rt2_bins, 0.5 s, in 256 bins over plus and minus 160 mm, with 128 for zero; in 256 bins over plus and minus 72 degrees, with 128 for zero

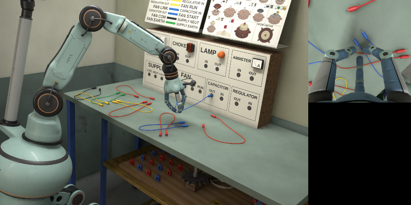R 445 -291 78, 21 -18 -96, -98 3 -22, 20, tips 0 -18 146, 16 9 147, -15 9 146. Base. Camera -693 -1259 630, 67 66 -34, 72 -69 7

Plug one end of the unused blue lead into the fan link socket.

0 128 114 102 144 128 94 220 128 128 128 128 128 128 128 128 128 128 128 128
